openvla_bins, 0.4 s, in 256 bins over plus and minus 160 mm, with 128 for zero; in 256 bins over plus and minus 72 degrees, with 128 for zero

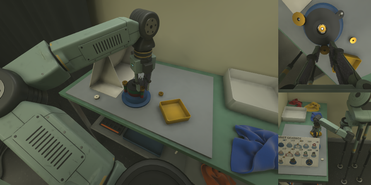R 13 -28 495, 0 70 71, 89 -32 32, 24. Base. Head 18 45. Camera 459, 0 -71 -71

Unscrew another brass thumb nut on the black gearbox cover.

128 128 128 128 109 108 84 128 128 128 128 128
